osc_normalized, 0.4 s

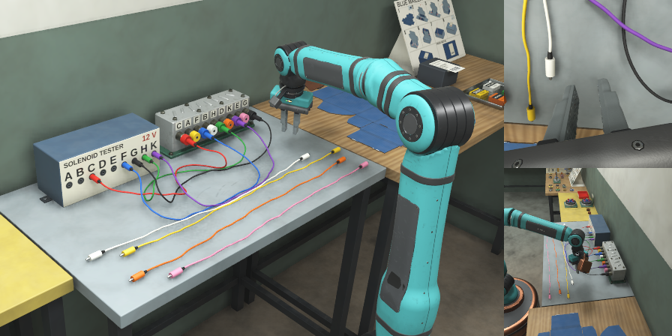R 552 -367 87, 3 -17 -98, 99 15 0, 23. Camera -126 1131 865, 41 -77 -49, -86 -50 6

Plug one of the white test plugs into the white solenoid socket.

[-0.201, -0.014, -0.148, 0.011, 0.000, -0.457, 0.59]
